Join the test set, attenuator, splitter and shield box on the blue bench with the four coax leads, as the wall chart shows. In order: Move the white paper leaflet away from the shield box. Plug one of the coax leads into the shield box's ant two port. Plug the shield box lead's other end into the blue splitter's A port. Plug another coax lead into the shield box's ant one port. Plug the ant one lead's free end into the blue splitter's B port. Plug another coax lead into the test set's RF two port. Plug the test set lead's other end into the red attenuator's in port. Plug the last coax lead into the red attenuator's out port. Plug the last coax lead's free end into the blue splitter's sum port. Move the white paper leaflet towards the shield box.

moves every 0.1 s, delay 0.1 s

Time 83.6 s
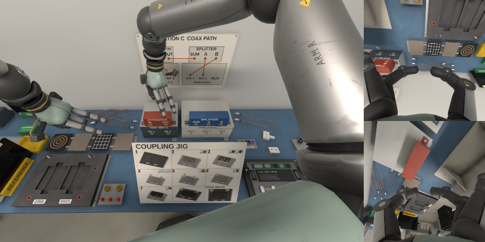C551 R476608366491599489560497420022t500479629i523602629m500519630r477602629e544511329 L409604331497598522401499489022t500521629i523397629m500481631r477397629e374519255 E483551

L499496509503470500500e512494516
L500497507502475500500e512492514
L500498505501482500500e512489512
L500498502501490500500e508492507
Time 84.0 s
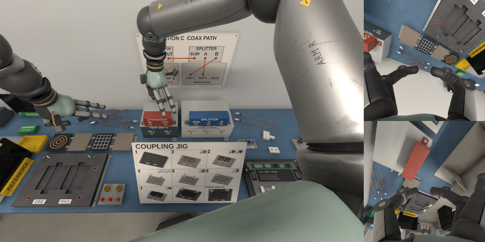C551 R476608366491599489560497420022t500479629i523602629m500519630r477602629e543511329 L407603335488597522412500453022t500521629i523397629m500481631r477397629e377516259 E483551

hold
hold
hold
R501500499
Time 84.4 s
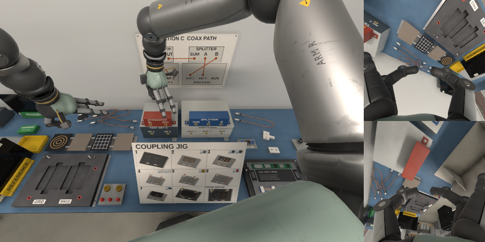C551 R476608366491599489560497420022t500479629i523602629m500519630r477602629e544511329 L407603336486597522417500445022t500521629i523397629m500481631r477397629e379514260 E483551

R501504499e498506500 L501504499e501506503
R501511499e498514500 L501512499e501514503
R502519499e498521501 L501519499e501520503
R501525499e498524502 L501524500e501523504
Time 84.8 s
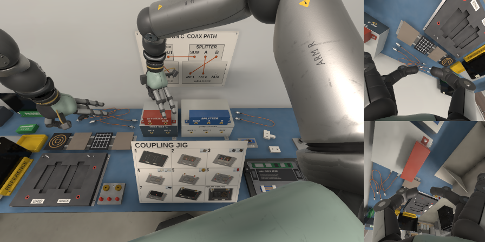C551 R476609366490599489560497420022t500479629i523602629m500519630r477602629e543510329 L407603336486597522416500445022t500521629i523397629m500481631r477397629e378513261 E483551

R501524499e498524501 L501523500e501522504
R501520499e498522500 L502520499e501521503
R502517499e498521500 L502517498e501520502
R502517499e498521500 L502517498e501520502
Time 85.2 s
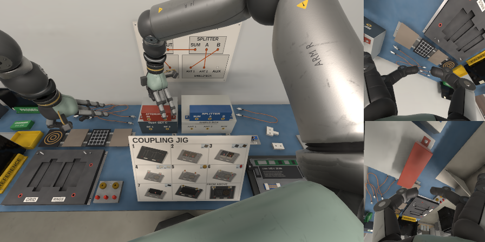C551 R476610366490599489560497420022t500479629i523602629m500519630r477602629e543511330 L407605336486597521416500445022t500521629i523397629m500481631r477397629e379513261 E483551

R501516499e498520500 L501515499e502519502
R501511499e498517498 L501510500e502516501
hold
hold
